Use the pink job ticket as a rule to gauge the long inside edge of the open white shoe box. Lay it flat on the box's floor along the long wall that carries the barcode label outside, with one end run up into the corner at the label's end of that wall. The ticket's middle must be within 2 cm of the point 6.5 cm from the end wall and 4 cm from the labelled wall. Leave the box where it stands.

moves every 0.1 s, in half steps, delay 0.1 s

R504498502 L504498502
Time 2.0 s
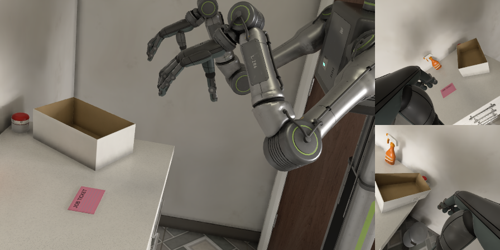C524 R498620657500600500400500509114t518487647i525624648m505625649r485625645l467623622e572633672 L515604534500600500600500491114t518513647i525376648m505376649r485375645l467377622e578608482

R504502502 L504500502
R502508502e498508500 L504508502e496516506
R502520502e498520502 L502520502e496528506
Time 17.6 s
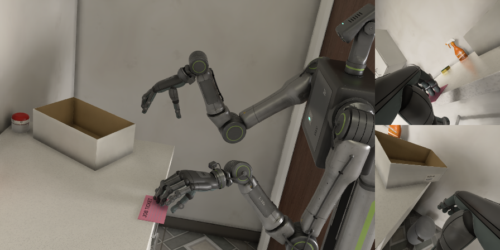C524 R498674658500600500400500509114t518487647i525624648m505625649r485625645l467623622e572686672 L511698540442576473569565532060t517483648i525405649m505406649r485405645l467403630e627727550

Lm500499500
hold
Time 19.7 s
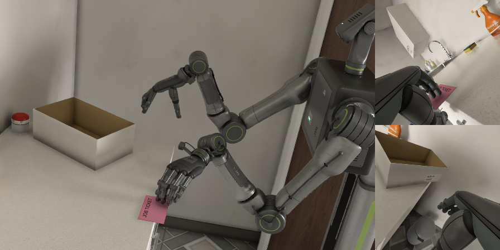C524 R498674658500600500400500509114t518487647i525624648m505625649r485625645l467623622e572686672 L510695540471583452544556570039t518472648i525417649m505414649r485416645l467413630e605719573

L494498496485456507500t500497500m500505500r500503500l500503500
L494498496483456509500t500496500i500504500m500505500r500504500l500504500
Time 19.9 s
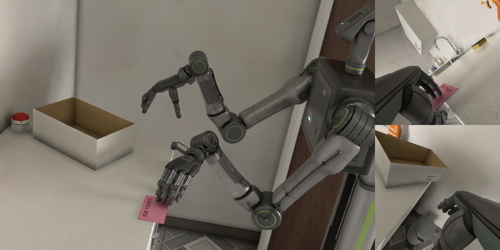C524 R498674658500600500400500509114t518487647i525624648m505625649r485625645l467623622e572686672 L509695539476581446534559573034t518470648i525419649m505417649r485418645l467415630e601717575

L494500494479456510500t500496499m500501500l500503500
L495500492477458508500t501484496i500509498m500503499
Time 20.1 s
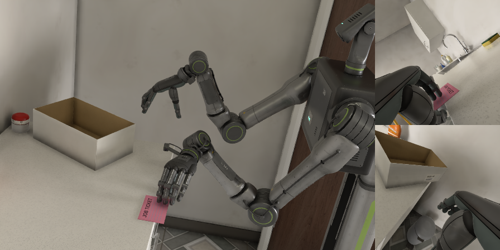C524 R498674658500600500400500509114t518487647i525624648m505625649r485625645l467623622e572686672 L509694539481577439523563574029t518468648i525421649m505420649r485421645l467418630e598716577

L498502494482470505500t500499500i500501500m499500500
Lt501492498i500505499m500503499
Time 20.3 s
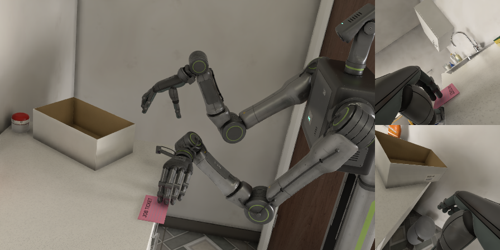C524 R498674658500600500400500509114t518487647i525624648m505625649r485625645l467623622e572686672 L508694538488573432513569571018t518459646i525426648m505421649r485422645l467419630e595714577

Lt499507502i500496501m500501501
L502496500
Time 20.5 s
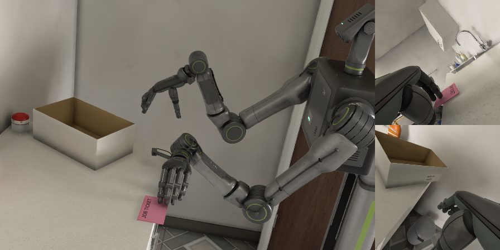C524 R498674658500600500400500509114t518487647i525624648m505625649r485625645l467623622e572686672 L508695537490571430510571570017t519459646i525426648m505422648r485422645l467419630e593713577

hold
Li500499500
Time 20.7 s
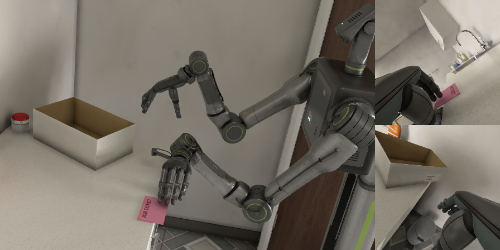C524 R498674658500600500400500509114t518487647i525624648m505625649r485625645l467623622e572686672 L508695537490571430509571570025t518465648i525423649m505422649r485422645l467419630e593713577

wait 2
L502498498
hold
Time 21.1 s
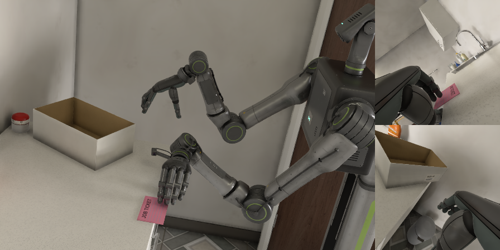C524 R498674658500600500400500509114t518487647i525624648m505625649r485625645l467623622e572686672 L508695537490571430510571570026t517466648i525422649m505422650r485422645l467419630e593713577

hold
hold
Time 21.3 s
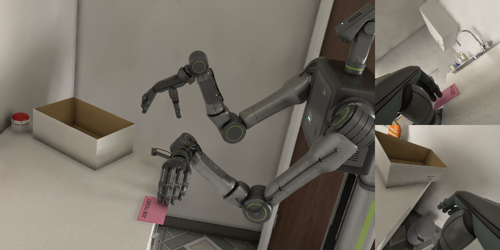C524 R498674658500600500400500509114t518487647i525624648m505625649r485625645l467623622e572686672 L508695537490571430510571570026t517466648i525422649m505422650r485422645l467419630e593713576

hold
L502498496
L502498494t500498500i500501500m500503500r500502500l500502500
L504498494t500494500i500505500m500506500r500505500l500506500
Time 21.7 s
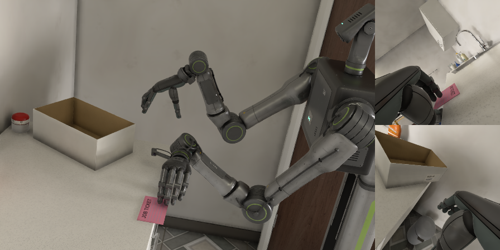C524 R498674658500600500400500509114t518487647i525624648m505625649r485625645l467623622e572686672 L508695537490571430510571570026t517466648i525422649m505422650r485422645l467419630e593713576

Lm500506500r500505500
Lt500495500i500505500m500506500r500505500l500506500
